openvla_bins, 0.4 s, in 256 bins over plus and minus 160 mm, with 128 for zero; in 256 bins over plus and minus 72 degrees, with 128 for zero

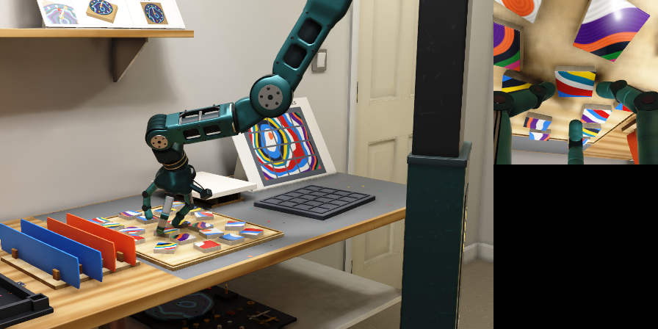R -206 138 1571, -30 89 34, -81 -6 -58, 56, tips 0 -36 152, 31 18 152, -32 18 152. Base. Camera 479, 0 -98 -19

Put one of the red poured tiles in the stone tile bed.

129 130 129 128 128 128 97 128 128 128 128 128 128 128 128 128 128 128 128
